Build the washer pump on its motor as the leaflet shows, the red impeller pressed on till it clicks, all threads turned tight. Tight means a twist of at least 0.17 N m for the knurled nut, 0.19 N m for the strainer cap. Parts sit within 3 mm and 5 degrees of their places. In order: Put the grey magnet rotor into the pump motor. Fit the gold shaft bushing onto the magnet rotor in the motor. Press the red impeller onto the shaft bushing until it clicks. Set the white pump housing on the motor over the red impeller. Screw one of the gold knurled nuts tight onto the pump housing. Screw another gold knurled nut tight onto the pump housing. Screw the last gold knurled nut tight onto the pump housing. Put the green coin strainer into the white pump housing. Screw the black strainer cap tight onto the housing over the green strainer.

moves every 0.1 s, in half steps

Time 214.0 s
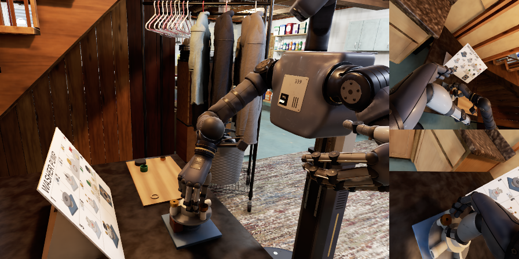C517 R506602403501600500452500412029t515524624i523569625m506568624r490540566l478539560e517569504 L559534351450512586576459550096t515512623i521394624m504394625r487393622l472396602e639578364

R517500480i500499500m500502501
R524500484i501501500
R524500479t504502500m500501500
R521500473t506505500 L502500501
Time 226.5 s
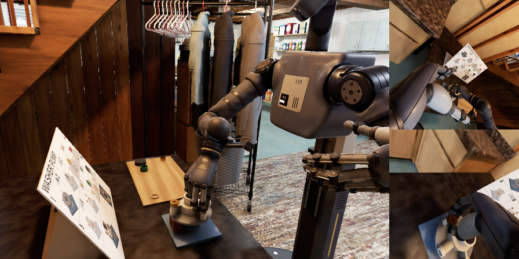C517 R510602404500600500452500412016t515532624i524563625m506563625r490540564l479539559e517570504 L559535350450511586576459550096t515512623i521394624m504394625r487393622l472396602e639578364

R500500500500504500500i498490497m500489496r500500497
R500500500500516500500r500500497l500500498
R500500500500530500500r500500497l500500498
R500500500500536500500t503521492m499488495r500500497l500500498
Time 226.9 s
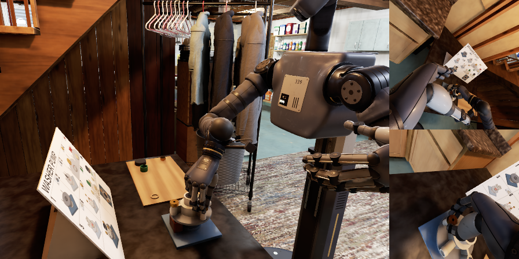C517 R510602403500600500442500418016t514532624i524563625m507563625r490540561l479540555e519571503 L560535351450511586576459550096t515512623i521394624m504394625r487393622l472396602e639578364

R500500500500538500500t505525490i498488496m499486494l500501498
R500500500502538501500t507527489i498487496m499484494r500501497l500501498
R500500500502536501500t509529488i498487495m499484493l500501498e512500475
R500500500500536500500l500501498e503490476
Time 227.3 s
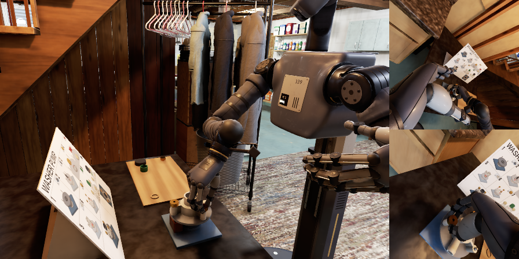C517 R510602403500600500424500435015t510533624i524562625m507563626r490541558l478541553e522573498 L560535350450511586576459550096t515512623i521394624m504394625r487393622l472396602e639578364

R500500500500538500500t511529488r500501499e496484475
R500500500500538500500e496480472
R500500500500536500500t513529488m499483493r499501499e496478472
R500498500502536501500e498478468
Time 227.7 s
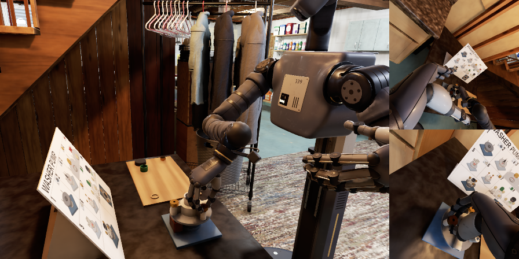C517 R510602403500600499409500458014t509533623i524561624m506563625r490542556l478542551e521569492 L560535350450511586576459550096t515512623i521394624m504394625r487393622l472396602e639578364

R500498500502534501500t515529488r500501499e499480469
R500498500500522500500
Rt516529487m500483492
hold
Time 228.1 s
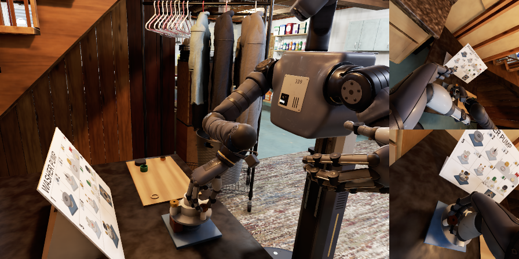C517 R510602403500600500403500476014t509533623i524561624m505563626r490543556l478542551e521566488 L560535350450511586576459550096t515512623i521394624m504394625r487393622l472396602e639578364

Rt517530487i497488496
hold
hold
R501498498t518530487
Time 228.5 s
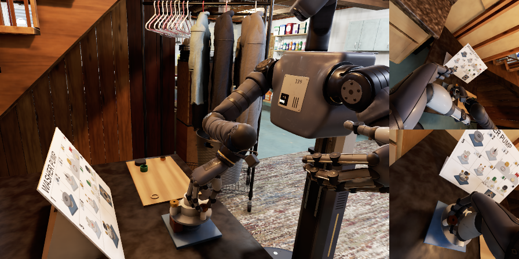C517 R510602403500600500403500476015t510533623i524562625m506563626r490543556l478542551e521566488 L559535351450511586576459550096t515512623i521394624m504394625r487393622l472396602e639578364

R502498497
hold
Rt518530486i498487495
hold
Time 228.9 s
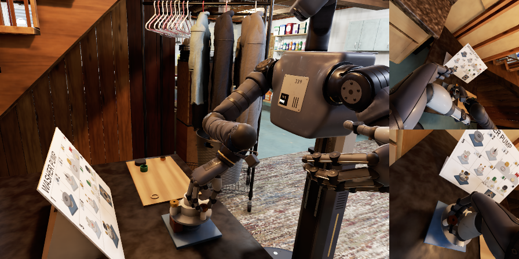C517 R510602403500600500403500476015t512532624i524562625m506564626r490543556l478542551e521566488 L559535351450511586576459550096t515512623i521394624m504394625r487393622l472396602e639578364

Rt511527488
Rt496507498i499496499m500492497
Rt489481508i500504501m500504501 L502498504
Rt492479507i501506501m500506501
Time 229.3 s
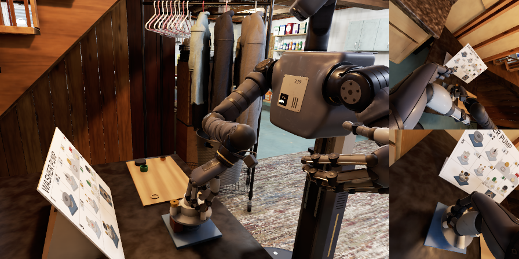C517 R510602402500600499403499477000t528551617i523558624m506561625r490543556l478542551e521566488 L559535350450511586576458550096t515512623i521394624m504394625r487393622l472396602e638578364

Rt491479507i501506501m500506501
Rt491481505i500506501m500505500
Rt491483503i500507501m500506500r500498502l500499502
Rt494489501i500504501r500499503l501498503
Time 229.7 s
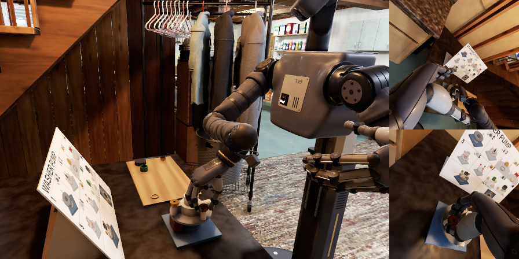C517 R511602403500600500403500477024t518528624i523567625m506569626r490542556l478541552e522566488 L560535351450511586576459550096t515512623i521394624m504394625r487393622l472396602e639578364

Rt497495500i500503500m501501499r500500505l501498505
Rr500499506
Rt500501500i500501500r500499503
Rr500500502l500500502
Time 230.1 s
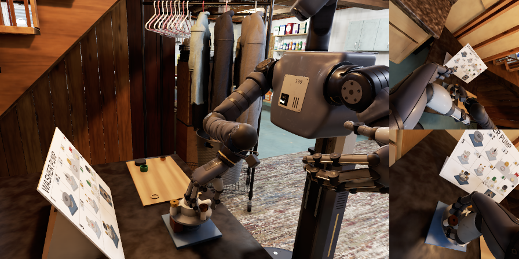C517 R511602403500600500403500477031t515523624i523570625m507570625r490541562l479539556e522566488 L560535350450511586576459550096t515512623i521394624m504394625r487393622l472396602e639578364

Rr500500502
Rr500499503l500500502
Rr500500502l500500502
Rt500499500i500501500m500501500r500500502
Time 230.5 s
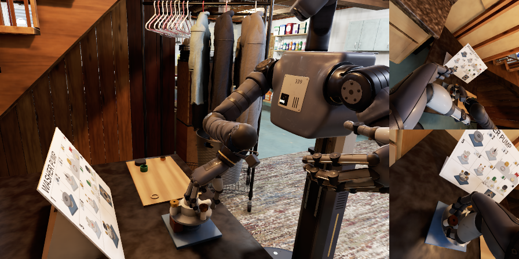C517 R511602403500600500403500477031t515524624i523570625m507570625r490540565l478539559e522566488 L559535350450511586576459550096t515512623i521394624m504394625r487393622l472396602e639578364

R500488500t500497500i500503500m500503500e489486498
R499468502e477468496
R495450513497498498500e463458511
R490438529490498497500e456464535
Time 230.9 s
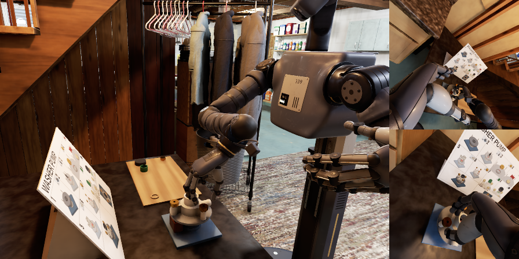C517 R510594404500600498403500476037t515521624i523573625m507573625r490540566l478539559e517561488 L560535350450511586576459550096t515512623i521394624m504394625r487393622l472396602e639578364

R480446558486496496500e462490568
R471466585482494494500e469512605
R465490600481494493500e476522632
R462506605479494492500e489522645
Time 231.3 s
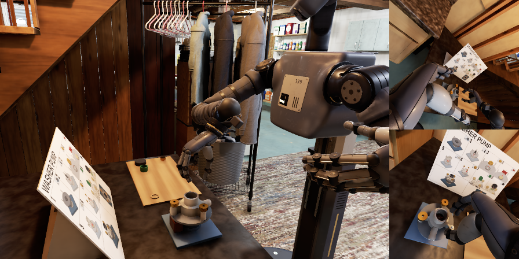C517 R504588422504599484404500472037t515521624i523573625m507573625r490540566l478539559e510561510 L559535351450511586576459550096t515512623i521394624m504394625r487393622l472396602e639578364

R464516604479492492500e503518653
R465518603479492492500e517508656
R464518602479492492500e529498652
R463518603481492493500e539484648
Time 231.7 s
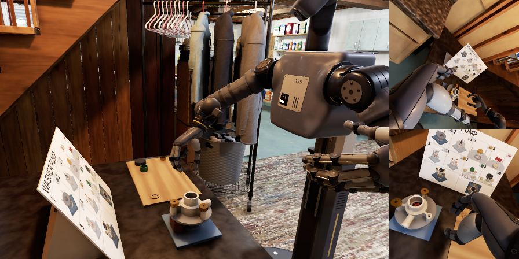C517 R497591441510595470406500467037t515521624i523573625m507573625r490540566l478539559e513563544 L559535350450511586576459550096t515512623i521394624m504394625r487393622l472396602e639578364

R463520603483492493500e545472637
R464520602485490494500e548460623
R465518600489490496500e546450608
R463518599493490496500
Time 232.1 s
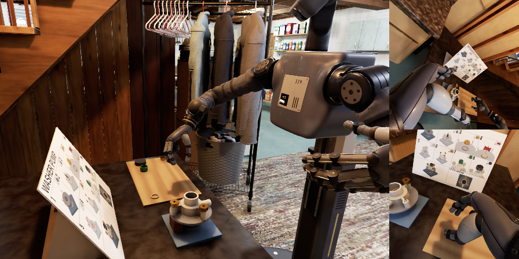C517 R488596466517590461409500459037t515521624i523573625m507573625r490540566l478539559e523555571 L559535351450511586576459550096t515512623i521394624m504394625r487393622l472396602e639578364

R463518599498490499500
R463518599502492501500
R463518599505492503500
R466516598509490505500
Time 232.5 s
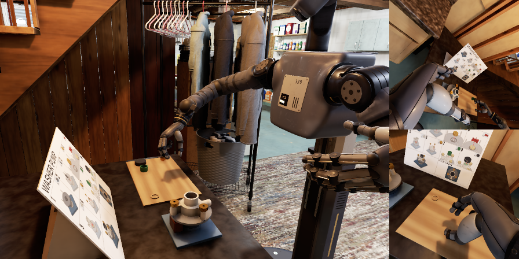C517 R480600489519591464412500453037t515521624i523573625m507573625r490540566l478539559e532543585 L559535351450511586576459550096t515512623i521394624m504394625r487393622l472396602e639578364

R467516596512490507500
R465518595516492509500
R465518595520492509500
R467518596519490511500
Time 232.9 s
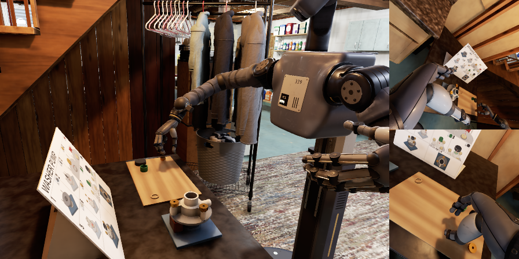C517 R473603510514596477415500447037t515521624i523573625m507573625r490540566l478539559e537536591 L559535351450511586576459550096t515512623i521394624m504394625r487393622l472396602e639578364

R470520591519492511500
R473524582521492512500
R478528566520492514500
R482532550518494513500
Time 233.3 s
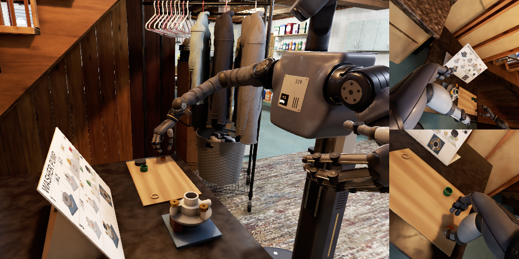C517 R467609527506599491418500442037t515521624i523573625m507573625r490540566l478539559e540533594 L559535351450511586576459550096t515512623i521394624m504394625r487393622l472396602e639578364

R491532532515496511500
R496528514513496510500
R499518502509496508500
R501508498
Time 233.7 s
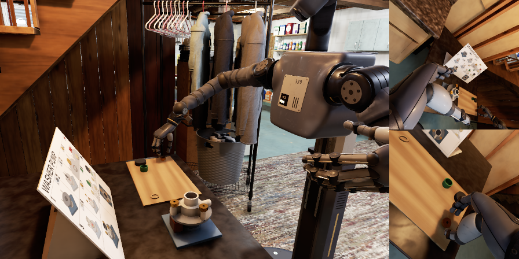C517 R466614531500600500420500440037t515521624i523573625m507573625r490540566l478539559e540534594 L559535351450511586576459550096t515512623i521394624m504394625r487393622l472396602e639578364

hold
hold
R498510499
R497522501
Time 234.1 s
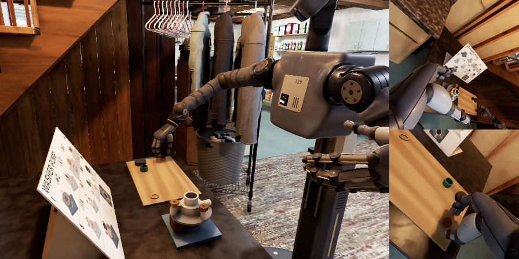C517 R466616531500600500420500440037t515521624i523573625m507573625r490540566l478539559e540535593 L560535351450511586576459550096t515512623i521394624m504394625r487393622l472396602e639578364

R497528501
R499526502
R500522500
R500516500e493500496
